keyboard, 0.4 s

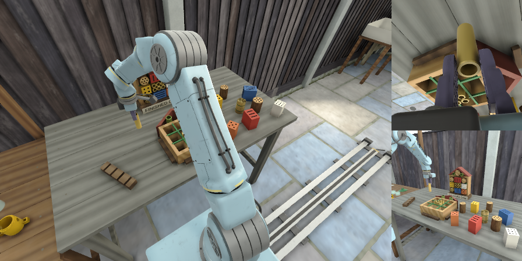R -255 536 567, -1 100 0, -29 0 96, 22. Base. Camera 716, 0 74 67, 100 0 0

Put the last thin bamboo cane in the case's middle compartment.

> d104 r2 w4 x10
